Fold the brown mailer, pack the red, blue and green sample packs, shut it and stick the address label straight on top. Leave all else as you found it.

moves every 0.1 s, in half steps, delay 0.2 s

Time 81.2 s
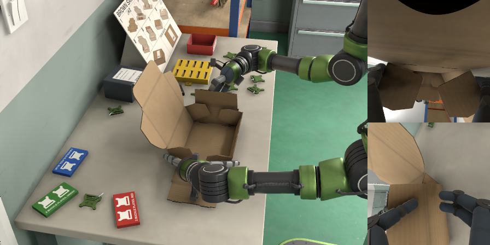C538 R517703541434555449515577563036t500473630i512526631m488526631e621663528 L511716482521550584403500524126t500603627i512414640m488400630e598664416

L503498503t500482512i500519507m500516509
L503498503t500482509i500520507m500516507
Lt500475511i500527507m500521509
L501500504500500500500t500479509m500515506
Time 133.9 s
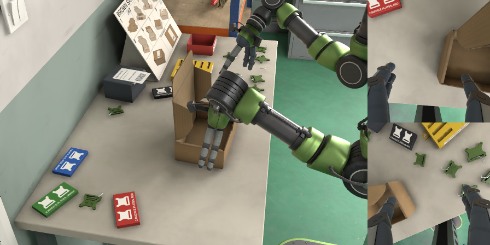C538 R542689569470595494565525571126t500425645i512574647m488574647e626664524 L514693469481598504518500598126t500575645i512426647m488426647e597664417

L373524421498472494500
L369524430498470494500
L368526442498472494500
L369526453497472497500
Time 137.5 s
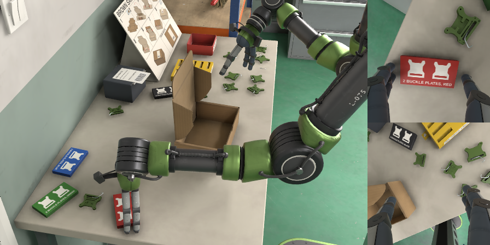C538 R542689569470595494565525571126t500425645i512574647m488574647e626664523 L462717441490599497478500598126t500575645i512426647m488426647e557654419

Lt500495500i500504500m500504500
Li500505500m500505500
Lt500495500i500505500m500504500
Lt500495500i500504500m500504500
Lt500495500i500504500m500504500
Lt500495500i500504500m500504500
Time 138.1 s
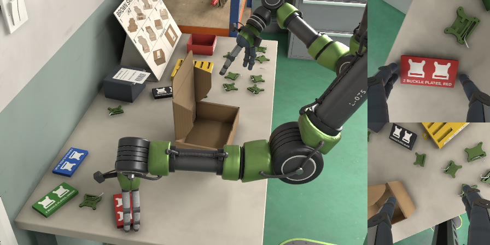C538 R542689569470595494565525571126t500425645i512574647m488574647e626664523 L462717441490599497478500598122t500570646i512431647m488431647e557654419

Lt500496500i500504500m500504500
Lt500496500i500504500m500504500
Lt500496500i500504500m500504500
Lt500501500i500499500
Lt500497500i500501500m500501500
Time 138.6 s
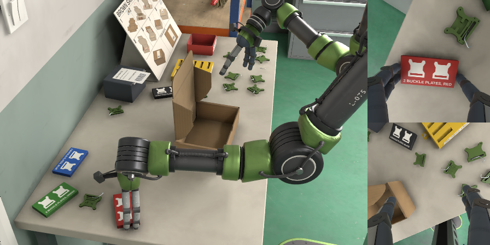C538 R542689569470595494565525571126t500425645i512574647m488574647e626664523 L462717441490599497478500598108t500563646i512438647m488437647e557654419

Lt500493501i500504501m500503501
Lt500489502i500507501m500505501
Li500507501m500507501
Lt500491501i500509501m500509501
hold
Lm500508501
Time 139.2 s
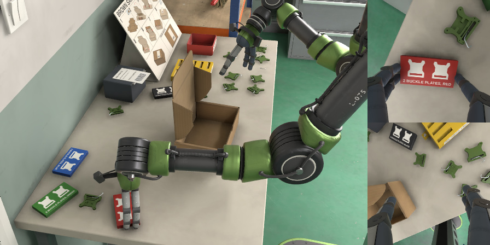C538 R542689569470595494565525571126t500425645i512574647m488574647e626664523 L462717441490599497478500598105t500560646i512438647m488438647e557654419

Lm500507501
hold
L504482499
L504456501
L526436505500506500500
L564432516500514500500
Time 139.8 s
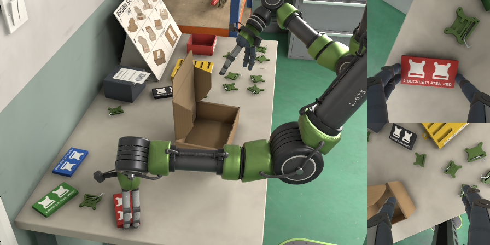C538 R542689569470595494565525571126t500425645i512574647m488574647e626664523 L462716441490599497478500598105t500561645i512439647m488439647e557655419

L604440526500522500500
L630448535500526500500
L640452543499528498500
L642454551499530498500
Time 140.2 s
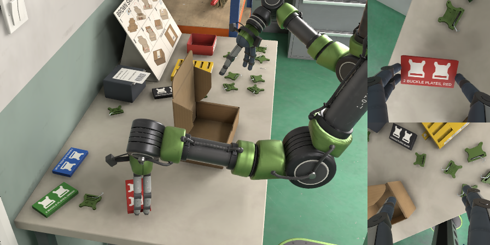C538 R542689569470595494565525571126t500425645i512574647m488574647e626664523 L473705444490599498486500599105t500561645i512439647m488439647e564658419

L638456558499532498500
L634456567499532498500
L627458578499530498500
L622460589499528498500
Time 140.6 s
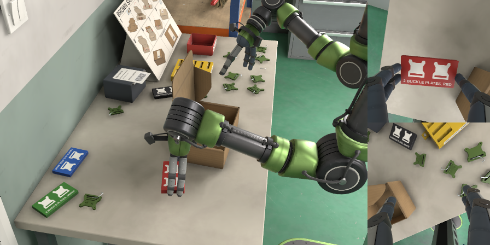C538 R542689569470595494565525571126t500425645i512574647m488574647e626664523 L496698453489599499504501600105t500561645i512439647m488439647e581662419

L609464603501526498500
L598470616501522498500
L579480630501518498500
L560492639502514499500
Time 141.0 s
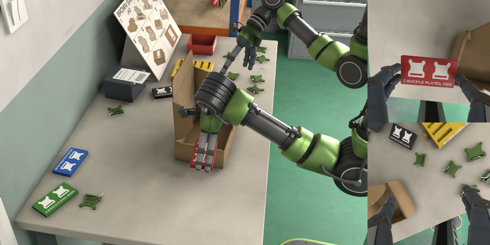C538 R542689569470595494565525571126t500425645i512574647m488574647e626664523 L515691468490599500519502598105t500561645i512439647m488439647e592663419

L542506646502510499500
L525518647502508499500
L510532638
L499546620
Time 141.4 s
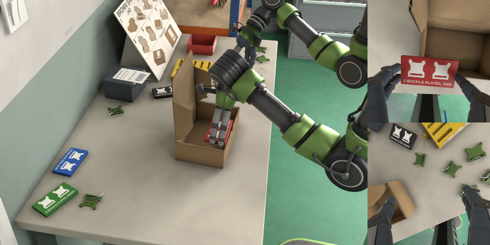C538 R542689569470595494565525571126t500425645i512574647m488574647e626664523 L525690491490600501527502596105t500561645i512439647m488439647e590663422

L492560593
L489574559
L488582530
L489586511
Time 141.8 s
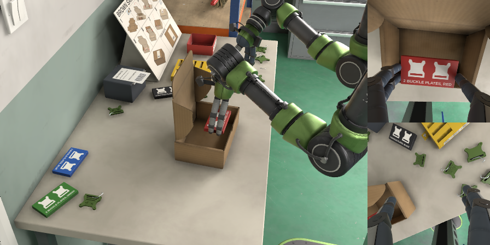C538 R542689569470595494565525571126t500425645i512574647m488574647e626664523 L525698510491600501529502596105t500561645i512439647m488439647e584661431

L490578503
L496564499502500501500
L498542499
L501522498
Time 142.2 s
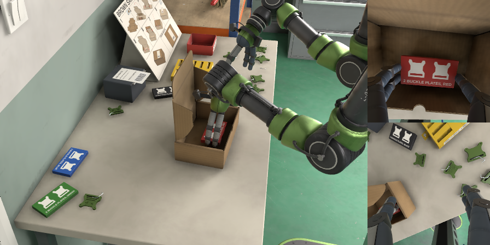C538 R542689569470595494565525571126t500425645i512574647m488574647e626664523 L523712513491600502529501596105t500561645i512439647m488439647e582661432

hold
hold
hold
Lt500493501i500505501m500505501
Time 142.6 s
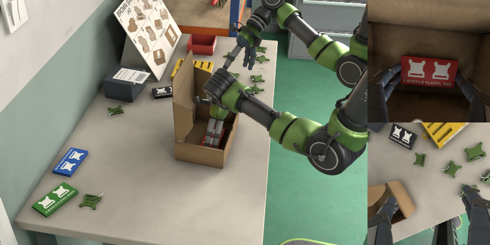C538 R542689569470595494565525571126t500425645i512574647m488574647e626664523 L523716513490599502529501596105t500561645i512439647m488439647e583661432

Lt500498500i500502500m500502500
Lt500501500i500499500m500499500
Lt500502500i500498500m500498500
Lt500503500i500497500m500497500
Lt500504500i500496500m500496500
Lt500509500i500493500m500493500
hold
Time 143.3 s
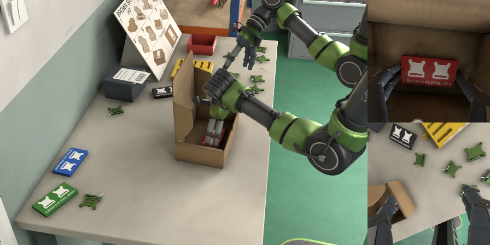C538 R542689569470595494565525571126t500425645i512574647m488574647e626664523 L523716513490599502529501596110t500564645i512436647m488436647e583661432

hold
hold
hold
hold
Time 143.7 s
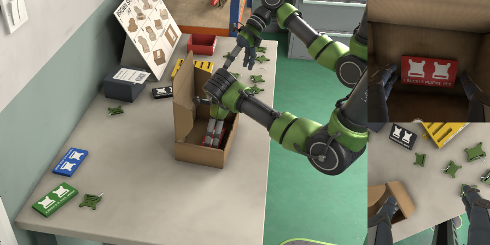C538 R542689569470595494565525571126t500425645i512574647m488574647e626664523 L523716513490599502529501596126t500573645i512429646m488429647e583661432

L505462496
L511426495
L517396493
L519390487500498500500
L519392464501494498500
L520398435503488495500
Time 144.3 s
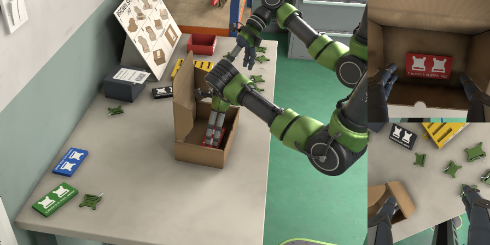C538 R542689569470595494565525571126t500425645i512574647m488574647e626664523 L524707512490599503529500596126t500573645i512429646m488429647e583661431

L518408404502480493500
L518420383502476493500
L517426373502474491500
L517430371504472491500
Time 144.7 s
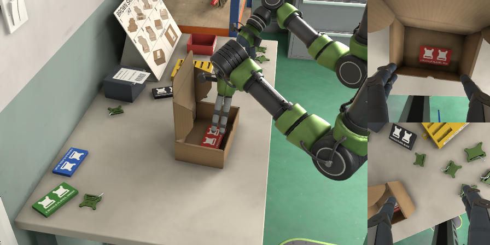C538 R542689569470595493565525571126t500425645i512574647m488574647e626664523 L527689504492600504523498597126t500573645i512429646m488429647e586662427

L517430371504472491500
L516430369504472491500
L516430369502474491500
L516434375502474493500
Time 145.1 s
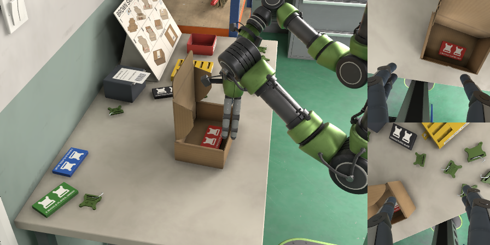C538 R542689569470595494565525571126t500425645i512574647m488574647e626664523 L530676480496600505506495600126t500573645i512429646m488429647e595663418

L511454412501482496500
L508476452
hold
hold
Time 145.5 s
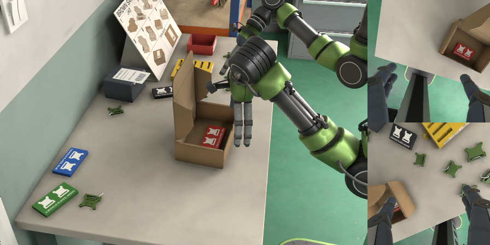C538 R542689569470595494565525571126t500425645i512574647m488574647e626664523 L532666463499600507493493599126t500573645i512429646m488429647e598664416

hold
hold
B500500496
B502500484
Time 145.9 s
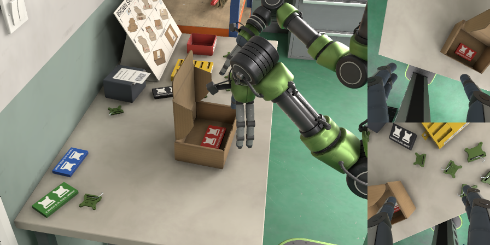C538 R542689569470595494565525571126t500425645i512574647m488574647e626664523 L532665461499600507492493599126t500573645i512429646m488429647e598664416

B504501467
B505502451
B506502440
B507501433
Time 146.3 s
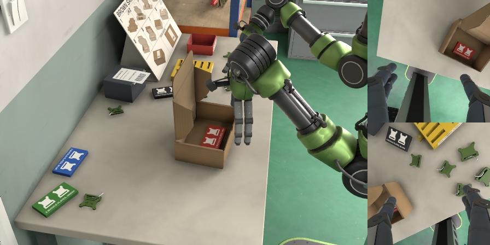C538 R547688573470595495569525568126t500425645i512574647m488574647e628664524 L532665465500600507496493600126t500573645i512429646m488429647e595664418

B508501430
B507501433
B506502441
B505501453
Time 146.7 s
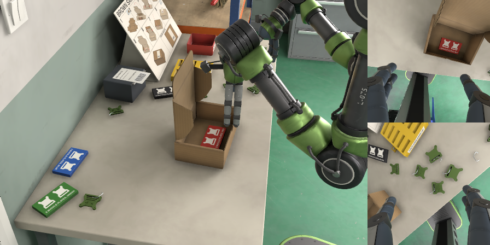C538 R568689589469595502582525552126t500425645i512574647m488574647e638664523 L531665487501600506518493598126t500573645i512429646m488429647e582664428

B504501468
B502500485
hold
hold
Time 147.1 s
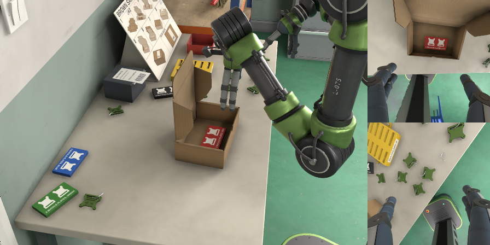C538 R582689596470595505587525542126t500425645i512574647m488574647e642664522 L532665499502600506529494595126t500573645i512429646m488429647e577664433

B500500500
R502506499e500508500 L502506499e498508501
R502522499e500522500 L502522499e498522501
R502540499e500540500 L502542499e500540500
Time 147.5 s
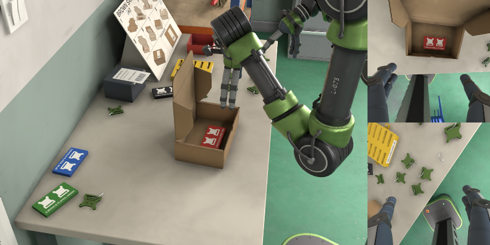C538 R582689596470595505587525542126t500425645i512574647m488574647e643664522 L532665499502600506530493595126t500573645i512429646m488429647e577664433

R502556499e502550499 L502558499e503550498
R500564497e500554497 L500566497e506554495
R500560497e502554499 L500560497e503554498
R500556497e500554500 L500556497e502554499
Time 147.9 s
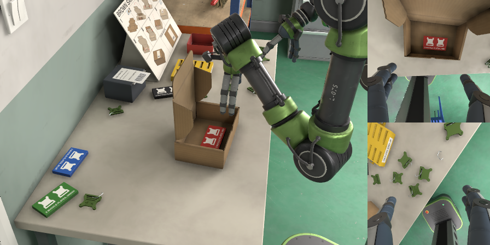C538 R582694596470595505587525541126t500425645i512574647m488574647e643669522 L532671500502600506530494595126t500573645i512429646m488429647e577669433

R502552499e500554500 L502552499e498554501
R500552500e498554501 L502552499e498554501
R500544500e498554504 L502544499e494554505
R502528499e498542504 L502528499e490544507
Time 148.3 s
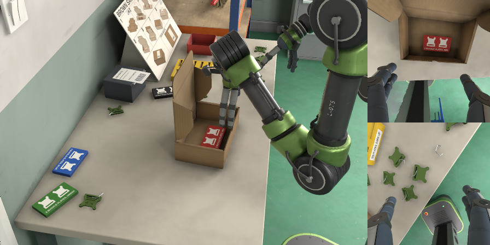C538 R582705596470595505587525541126t500425645i512574647m488574647e643678522 L532681500502600506530493595126t500573645i512429646m488429647e578678432

hold
hold
hold
R502456503 L482454503509492498500t500501500i500499500m500499500
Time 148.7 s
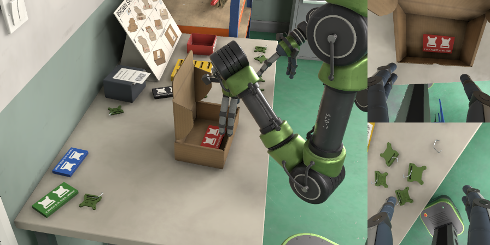C538 R582710596470595505587525542126t500425645i512574647m488574647e643685522 L532687500502600506530493595126t500573645i512429646m488429647e577685433

R503414508 L463410508515484496500t500502500i500497500m500497500
R505378514 L441374512524476495500
R505378514 L428370512525474493500
R504412509 L413378508526472495500
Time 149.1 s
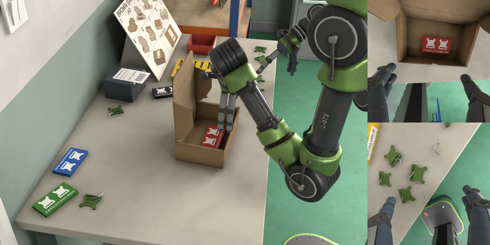C538 R583705597470595505587525541126t500425645i512574647m488574647e642685524 L530681500502599510526490596126t500574645i512428646m488428646e573685437

R502452503 L401390502525472496500
L385410497523474497500
L374428493520476497500
L362452490516480501500
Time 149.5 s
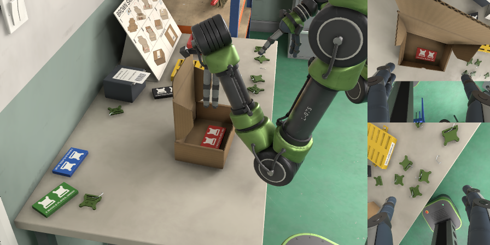C538 R583689599470595505587525541126t500425645i512574647m488574647e639685533 L516661503503597525510475596126t500575645i512426646m488426646e554682447

L356474486512482503500
L352496484506488505500
L353514481502492506500
L356530479497498510500
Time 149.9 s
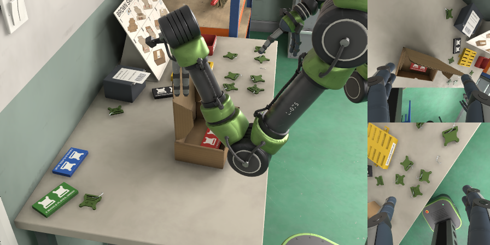C538 R583688599470595505587525541126t500425645i512574647m488574647e639685533 L494651502500594535498465594126t500575645i512426646m488426646e538676449

L359544479492502513500
L363556479489506516500
L367564478487510515500
L372572477484514515500
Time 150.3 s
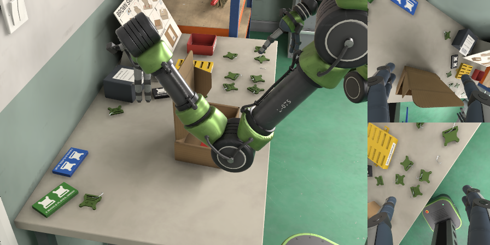C538 R583688599470595505587525541126t500425645i512574647m488574647e639685533 L469655499496594535497465594126t500575645i512426646m488426646e528672447

L375578477481516517500
L379586476479518519500
L383590476477520520500
L389594476476522521500
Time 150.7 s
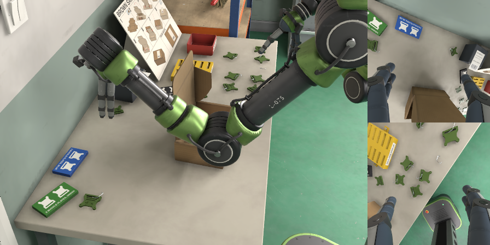C538 R583688599470595505587525542126t500425645i512574647m488574647e639685533 L444668495490596526508475596126t500575645i512426646m488426646e518664447

L393596476476524521500
L402598477476524521500
L412594477477524520500
L442568484482518516500
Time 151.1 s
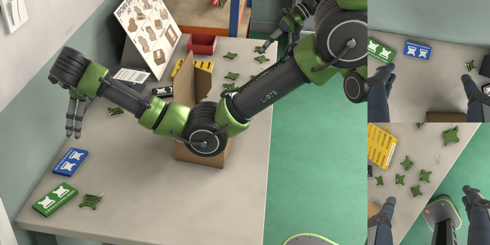C538 R583688599470595505587525542126t500425645i512574647m488574647e639685533 L426681491483597516520487597126t500575645i512426646m488426646e512659448

hold
hold
hold
hold
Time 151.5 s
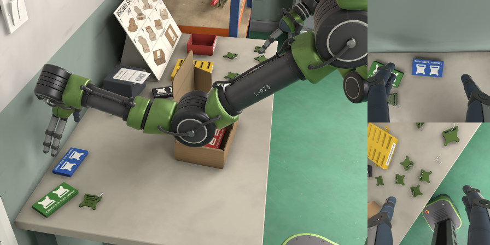C538 R583688599470595505587525542126t500425645i512574647m488574647e639685533 L414693487476597508531499595126t500575645i512426646m488426646e506653448

L503500500
hold
hold
R504498499 L501500502
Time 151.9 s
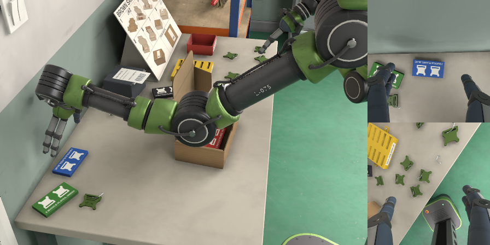C538 R583688599470595505587525541126t500425645i512574647m488574647e639685533 L414694488475597508531500595126t500575645i512426646m488426646e506653449

hold
hold
R502498499
hold
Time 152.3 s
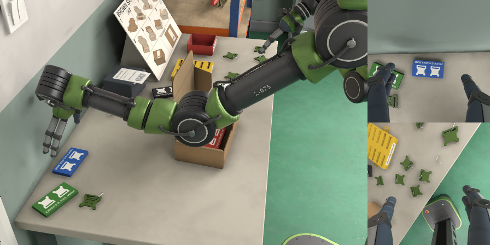C538 R583688599470595505587525542126t500425645i512574647m488574647e639685533 L414694488475597508531500595126t500575645i512426646m488426646e506653449

hold
L502524499
L502548499
L502570499
L500576500
L500574500
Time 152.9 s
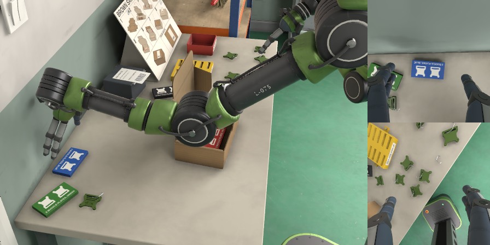C538 R583688598470595505587525542126t500425645i512574647m488574647e639685533 L414697488475597508531500595126t500575645i512426646m488426646e506653449

L500568500
L503558500
L503546500
L503528500
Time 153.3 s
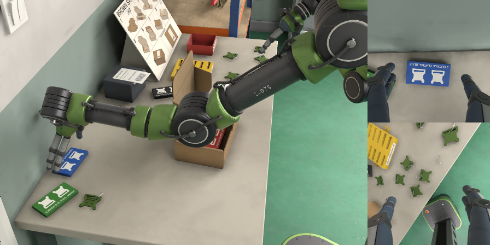C538 R583688599470595505587525542126t500425645i512574647m488574647e639685533 L414710488475597508531500595126t500575645i512426646m488426646e507654449

hold
L502502499
hold
hold
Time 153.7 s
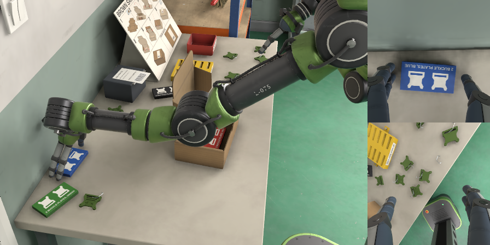C538 R583688599470595505587525542126t500425645i512574647m488574647e639685533 L414717488475597508531500595126t500575645i512426646m488426646e506653449

hold
hold
hold
L504496499
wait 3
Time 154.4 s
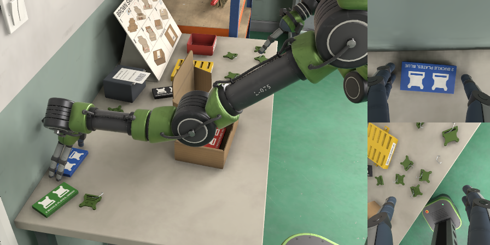C538 R583688599470595505587525542126t500425645i512574647m488574647e639685533 L414717488475597508531500595126t500575645i512426646m488426646e506653449

Lt500495500i500505500m500505500
Lt500494500i500506500
Lt500494500i500505500m500505500
Lt500495500i500505500m500504500
Lt500494500i500505500m500505500
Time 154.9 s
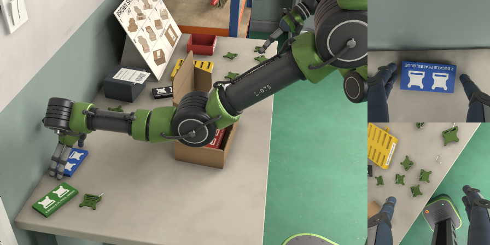C538 R583688599470595505587525542126t500425645i512574647m488574647e639685533 L414717488475597508531500595123t500570645i512431647m488430647e507653449

Lt500495500i500505500m500504500
Lt500495500i500505500m500504500
Lt500495500i500505500m500504500
Lt500499500i500501500m500504500
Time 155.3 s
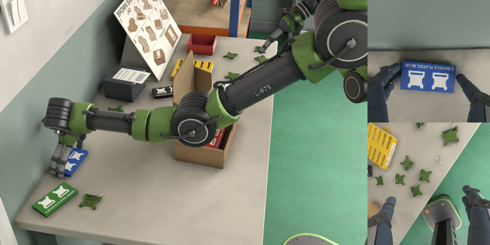C538 R583688599470595505587525542126t500425645i512574647m488574647e639685533 L414717488475597508531500595110t500563645i512437647m488436647e507653449

Lt500497501i500501501m500501501
Lt500493502i500504501m500503501
Lt500489501i500507501m500506501
Lt500490501i500508501m500508501
Lm500508501
Li500508501
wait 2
L502470499
L502440499
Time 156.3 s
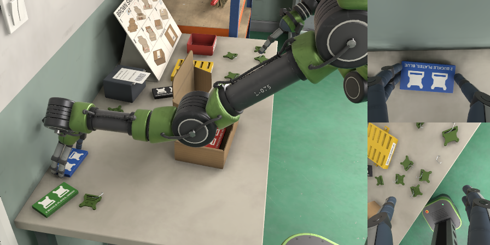C538 R583688599470595505587525542126t500425645i512574647m488574647e639685533 L414716488475596508531500595103t500559646i512440647m488438647e507653449

L502416499t500490501m500510501
L503410500t500493500i500505500m500507500
L503408500t500494500i500505500m500505500
L503422500t500498499i500502499m500502499
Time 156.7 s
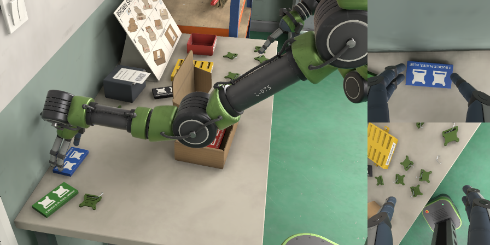C538 R583688599470595505587525542126t500425645i512574647m488574647e639685533 L414709488475596508531500595089t500552647i512447648m488445648e507654448

L502450499t500497499i500502499m500502499
Lt500497499i500503499m500503499
Lt500496500i500504500m500504500
Lt500495500i500505500m500505500
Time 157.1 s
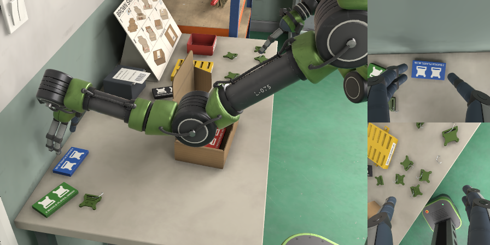C538 R583688599470595505587525542126t500425645i512574647m488574647e639685533 L414696488475596508531500595079t500547646i512451647m488450647e506653449

Lt500495500i500505500m500505500
Lt500495500i500505500m500505500
Lt500495500i500505500m500505500
Lt500495500i500505500m500505500
